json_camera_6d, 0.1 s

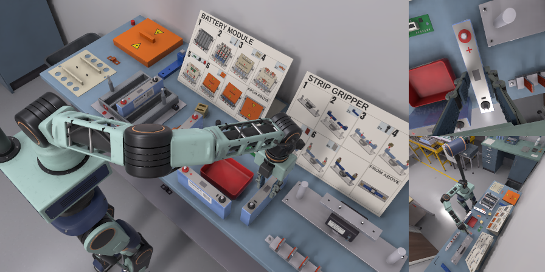R 192 157 1094, 0 61 79, 73 54 -41, 33. Base. Camera 1914, 0 -60 -80
{"arm": {"position": [0.192, 0.157, 1.094], "rotation": [0.679, -0.583, 0.447, 0.734, 0.540, -0.411], "gripper": 0.033}, "base": [0.000, 0.000, 0.000]}

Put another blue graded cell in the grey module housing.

{"arm": {"position": [0.192, 0.150, 1.086], "rotation": [0.679, -0.583, 0.447, 0.734, 0.538, -0.414], "gripper": 0.021}, "base": [0.000, 0.000, 0.000]}
